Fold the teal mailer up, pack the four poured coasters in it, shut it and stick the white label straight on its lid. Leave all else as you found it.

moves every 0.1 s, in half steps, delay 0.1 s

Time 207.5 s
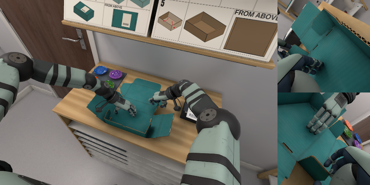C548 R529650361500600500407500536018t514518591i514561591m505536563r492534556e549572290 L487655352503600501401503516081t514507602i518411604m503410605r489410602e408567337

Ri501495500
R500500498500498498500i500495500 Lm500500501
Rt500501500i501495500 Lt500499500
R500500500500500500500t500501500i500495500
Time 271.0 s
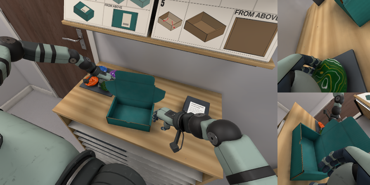C548 R524624320488598513439482577031t512518604i518561605m504561605r490561602e561575230 L457653401500600500401500486081t513510602i517408603m504406603r490410602e381571366

L496496496t500499501m500501501r500502500
Li500502501m500501500
Lt500498501
Lt500497501m500501500
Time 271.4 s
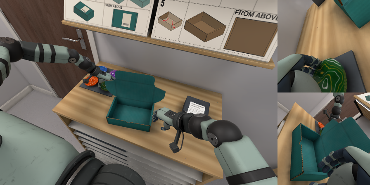C548 R524624320488598513439482577031t512518604i518561605m504561605r490561602e561575230 L457653401500600500401500486081t513511603i517409603m504408604r490412602e380571366

Li500503501
Lm500501501r500501500
Lt500493502i500508503m500505502r500504500
Lr500505500
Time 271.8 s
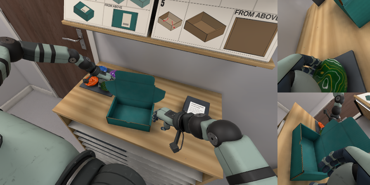C548 R524624320488598513439482577031t512518604i518561605m504561605r490561602e561575230 L457653401500600500401500486081t513510603i518409603m504409604r490413602e380571366

hold
L498494498i499506502r500501500
L498486498
L498464500
